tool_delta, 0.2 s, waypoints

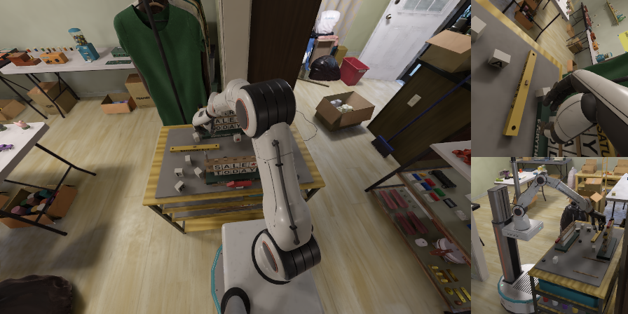R -164 669 691, 17 94 29, -95 8 29, 37, tips 21 38 177, 34 96 178, 9 96 178, -14 57 94, -30 55 85. Base. Head -6 53. Camera 798, 0 80 60, 100 0 0

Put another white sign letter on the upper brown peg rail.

R501515500492497484501t500500500i500500500m500500500r500500500l500500500 B500500500
